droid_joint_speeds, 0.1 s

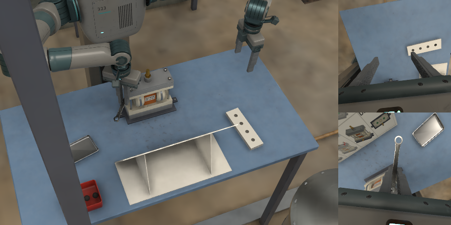R joints 113 31 -95 111 -70 89 -62, 529 -106 1079, 0 0 -100, -64 -77 -1, 13. L joints 116 62 -94 104 107 -105 -48, 538 399 1119, 0 0 -100, 100 -3 0, 98. Torso joints 672. Base. Camera 1532 -394 2420, -53 26 -81, 39 92 3

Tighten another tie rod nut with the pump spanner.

[0.08, 0.09, -0.05, 0.17, 0.03, -0.06, 0.76, 1.00, 0.00, 0.00, 0.00, 0.01, 0.00, 0.00, 0.00, 0.24, 0.000, 0.000, 0.000, 0.00]
